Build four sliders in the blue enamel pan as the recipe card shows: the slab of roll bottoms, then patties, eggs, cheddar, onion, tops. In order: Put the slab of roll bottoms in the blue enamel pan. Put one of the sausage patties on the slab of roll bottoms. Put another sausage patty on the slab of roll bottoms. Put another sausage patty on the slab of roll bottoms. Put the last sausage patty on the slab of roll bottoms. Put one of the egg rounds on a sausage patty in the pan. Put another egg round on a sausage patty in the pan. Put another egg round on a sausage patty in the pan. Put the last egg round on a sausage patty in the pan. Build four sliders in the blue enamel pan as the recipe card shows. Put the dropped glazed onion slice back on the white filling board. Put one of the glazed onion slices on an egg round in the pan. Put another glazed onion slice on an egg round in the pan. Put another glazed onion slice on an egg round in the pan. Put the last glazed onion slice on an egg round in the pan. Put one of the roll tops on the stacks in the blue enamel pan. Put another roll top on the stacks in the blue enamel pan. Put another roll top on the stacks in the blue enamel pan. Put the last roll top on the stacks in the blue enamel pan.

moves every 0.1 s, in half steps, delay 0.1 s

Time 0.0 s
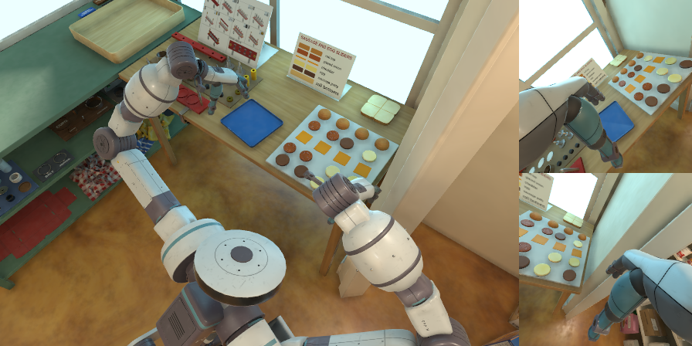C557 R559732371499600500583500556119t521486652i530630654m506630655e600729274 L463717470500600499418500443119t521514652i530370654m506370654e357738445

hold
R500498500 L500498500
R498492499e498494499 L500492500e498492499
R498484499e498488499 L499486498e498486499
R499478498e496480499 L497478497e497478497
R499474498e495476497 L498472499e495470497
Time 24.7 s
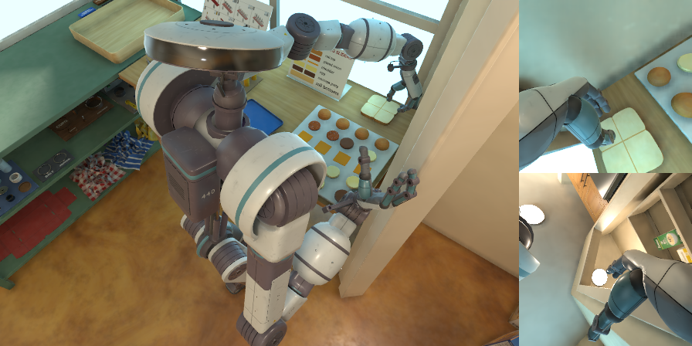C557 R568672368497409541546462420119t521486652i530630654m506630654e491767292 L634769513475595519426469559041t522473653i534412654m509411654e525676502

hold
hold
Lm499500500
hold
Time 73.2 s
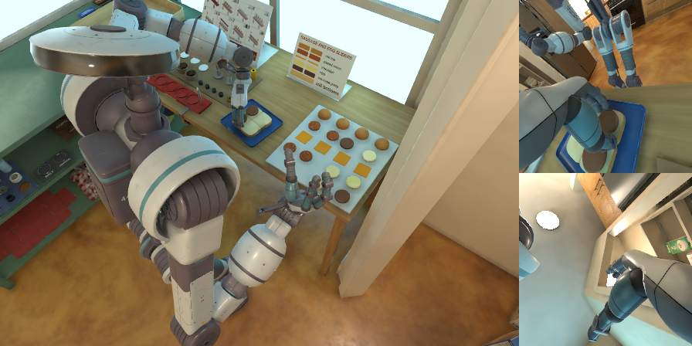C557 R520672367497409541546462419119t521486652i530630654m506630654e442767291 L466778510500600500504500600065t521485653i533400654m509400654e373673538

hold
L502484499
L508468492t500502500i500499500m500499500e501484502
L526460474e515482504
L543464454502498501500e533488507
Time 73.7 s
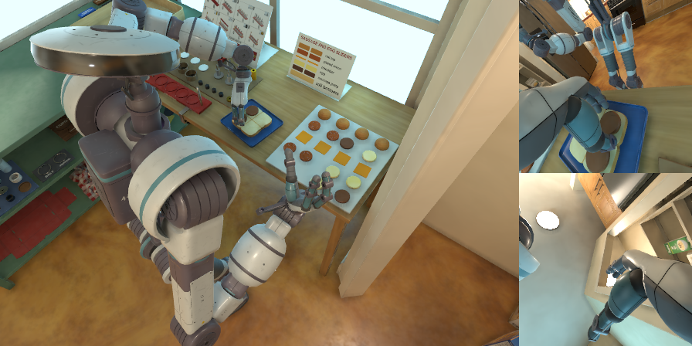C557 R520672367497409541546462419119t521486652i530630654m506630654e442767291 L467774509500600500504500600064t521484653i533400654m509400654e373671539

L564476438504498499500t500503500i500496500m500496500e554496506
L573492428506496502500t500501500i500499500m500498500e569502506
L578496425506496500500t500504500i500496500m500496500e582504503
L576502425504496499500t500501500i500499500m500499500e585504500
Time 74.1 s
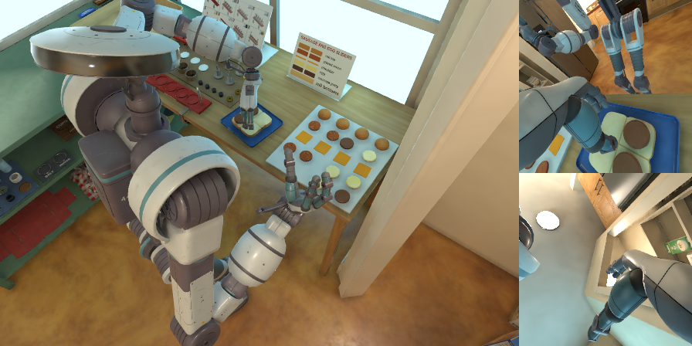C557 R520672367497409541546462419119t521486652i530630654m506630654e442767291 L479769497500600503502497600070t521487653i533397654m509397654e384670540

L576500425504496499500t500504500i500496500m500496500e586504496
L574498422504496499500t500501500i500499500m500499500e589504492
L574500422504496499500t500504500i500496500m500496500e592504489
L576500425504496499500t500501500i500499500m500499500e593502485
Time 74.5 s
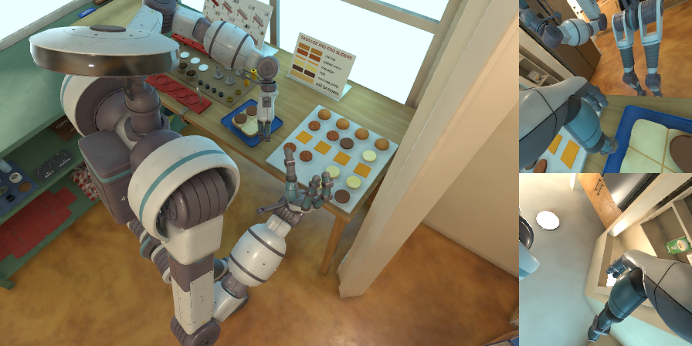C557 R520672367497409541546462419119t521486652i530630654m506630654e442767291 L495769481499600507499493600075t521490653i533394654m509394654e403671539

L578498425505496497500t500504500i500496500m500496500e594500481
L576500425505496497500t500501500i500499500m500499500e593502475
L576500425504496499500t500504500i500496500m500496500e594502471
L576498425504496499500t500501500i500499500m500499500e596498465
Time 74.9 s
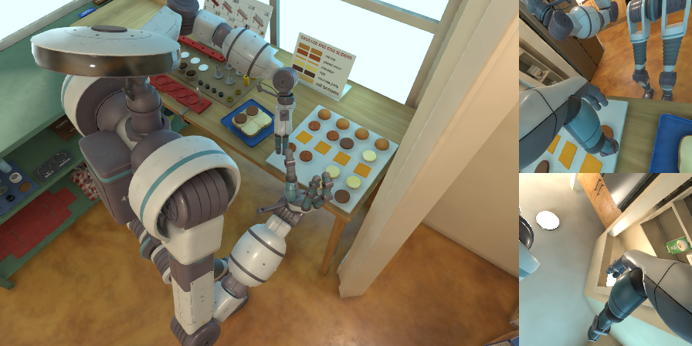C557 R520672367497409541546463419119t521486652i530630654m506630654e442768291 L512769465499599511497489599081t521492653i533391654m509391654e424671535

L574502424506496500500t500504500i500496500m500497500e595500461
L576498425507496498500t500501500i500500501m500499500e594498457
L576498425505496497500t500504500i500496500m500496500e591500452
L576500425504496499500t500501500i500499500m500499500e590500447
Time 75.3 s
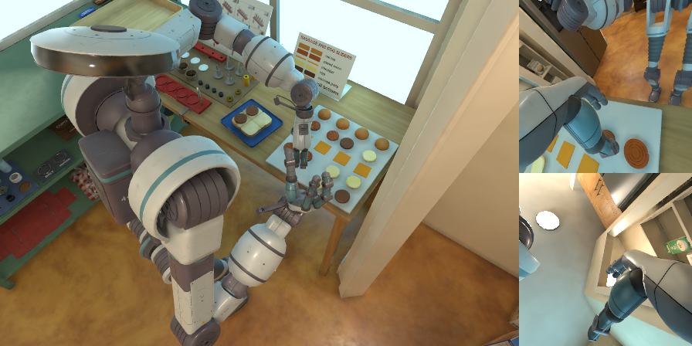C557 R520672367497409541546463419119t521486652i530630654m506630654e442768292 L530769447498599516493484598086t521495653i534388655m509388654e450671524

L576500425504496499500t500504500i500496500m500496500e588498441
L576502425504496499500t500501500i500499500m500499500e585500436
L576500425506498500500t500504500i500496500m500496500e582500433
L574500424506498500500t500502500i500499500m500499500e579504430
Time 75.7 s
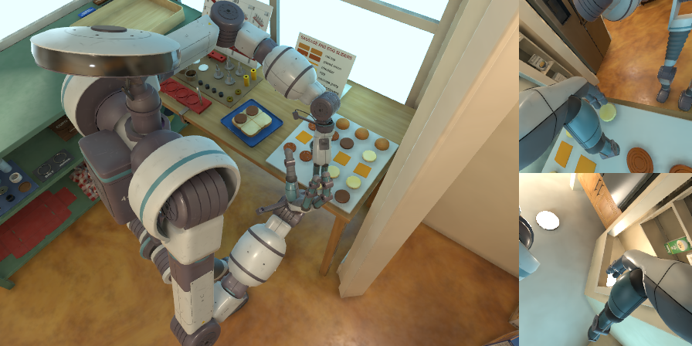C557 R520672367497409541546463419119t521486652i530630654m506630654e442768292 L545769433497598519490481598093t521498653i534385655m509385654e465670514

L571500428504496499500t500505500i500496500m500496500e570502430
L564498436505496497500t500501500i500499500m500499500
L548500453t500504500i500496500m500496500
L531502469502498499500t500505500i500495500m500494500
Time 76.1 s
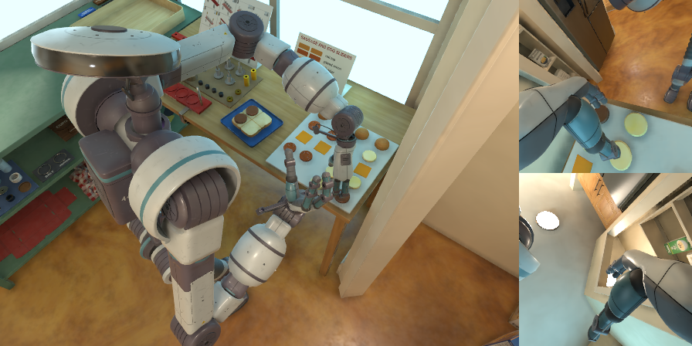C557 R520672367497409541546463419119t521486652i530630654m506630654e442767292 L560768418496597523488477597100t521502653i534382655m509382654e481671498

L516500488
Lm500497500
hold
hold
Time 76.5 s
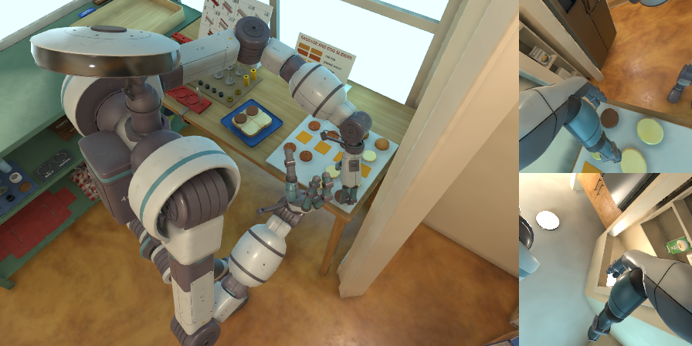C557 R520672367497409541546462419119t521486652i530630654m506630654e442767291 L564769414496597524487476596110t521507653i534377655m509377654e484672494

L504512499500506500500
L511524499500512500500
L509538498500510500500e508524486
L505540503e504520491
